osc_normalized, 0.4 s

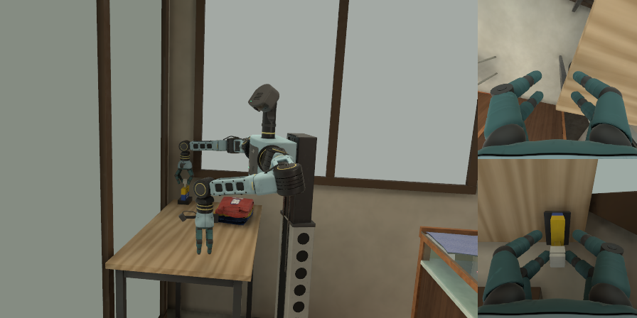R 414 -608 939, 0 -1 -100, 97 -25 0, 43, tips 18 -30 131, 19 30 131, -19 18 130, -19 -17 130. L 358 356 917, 1 0 -100, 0 -100 0, 45, tips 18 30 131, 19 -31 131, -19 -31 131, -19 31 131. Base. Camera 452 1625 1450, -16 -97 -16, -99 16 4

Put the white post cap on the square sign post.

[0.001, 0.003, -0.031, 0.000, 0.000, 0.000, 0.22, 0.000, 0.000, 0.000, 0.000, 0.000, 0.000, 0.000, 0.000, 0.000, 0.000, 0.000, 0.000, 0.000, 0.000, 0.000, 0.000, 0.000, 0.000, 0.20, 0.000, 0.000, 0.000, 0.000, 0.000, 0.000, 0.000, 0.000, 0.000, 0.000, 0.000, 0.000, 0.000, 0.000, 0.000]
